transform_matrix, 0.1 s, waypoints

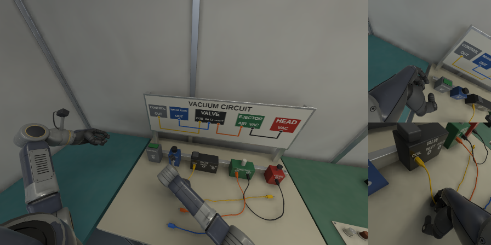R 446 123 7, 8 39 -92, 32 -88 -34, 15, tips 17 26 106, 17 67 107, 7 44 74, -10 40 66, -21 40 59. L 471 464 274, 25 -78 -57, -83 -48 28, 15, tips 17 -26 106, 17 -68 108, 6 -43 74, -10 -40 66, -21 -39 60. Base. Camera 120 21 681, 80 17 -57, 21 -98 0
right matrix: 0.943 0.323 0.077 0.446 0.270 -0.882 0.387 0.123 0.193 -0.344 -0.919 0.007; gripper: 0.015; thumb: 0.017 0.026 0.106; index: 0.017 0.067 0.107; middle: 0.007 0.044 0.074; ring: -0.010 0.040 0.066; little: -0.021 0.040 0.059
left matrix: 0.493 -0.833 0.253 0.471 -0.407 -0.477 -0.779 0.464 0.769 0.281 -0.574 0.274; gripper: 0.015; thumb: 0.017 -0.026 0.106; index: 0.017 -0.068 0.108; middle: 0.006 -0.043 0.074; ring: -0.010 -0.040 0.066; little: -0.021 -0.039 0.060
base: 0.000 0.000 0.000

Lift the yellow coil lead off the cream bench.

right matrix: 0.942 0.326 0.075 0.447 0.273 -0.880 0.387 0.131 0.193 -0.345 -0.919 0.007; thumb: 0.017 0.026 0.107; index: 0.017 0.068 0.108; middle: 0.005 0.043 0.075; ring: -0.010 0.041 0.065
left thumb: 0.016 -0.026 0.106; middle: 0.006 -0.044 0.074
